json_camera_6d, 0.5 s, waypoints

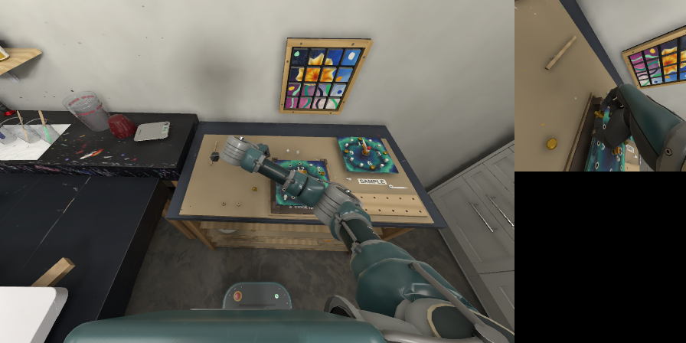R 17 -25 704, 39 60 70, 18 -79 58, 5, tips 18 32 106, 18 60 108, 6 45 63, -10 43 56, -22 42 50. Base. Head 0 54. Camera 1454, 0 -59 -81
{"arm": {"position": [0.017, -0.025, 0.704], "rotation": [-0.901, 0.101, 0.421, 0.181, -0.795, 0.579], "gripper": 0.005, "thumb": [0.018, 0.032, 0.106], "index": [0.018, 0.060, 0.108], "middle": [0.006, 0.045, 0.063], "ring": [-0.010, 0.043, 0.056], "little": [-0.022, 0.042, 0.050]}, "base": [0.000, 0.000, 0.000], "head": [-0.001, 0.941]}

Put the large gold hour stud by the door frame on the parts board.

{"arm": {"position": [-0.001, 0.003, 0.764], "rotation": [-0.829, 0.144, 0.540, 0.235, -0.787, 0.571], "gripper": 0.000, "thumb": [0.017, 0.036, 0.105], "index": [0.019, 0.052, 0.104], "middle": [0.006, 0.045, 0.063], "ring": [-0.010, 0.043, 0.056], "little": [-0.022, 0.042, 0.050]}, "base": [0.000, 0.000, 0.000], "head": [0.000, 0.941]}
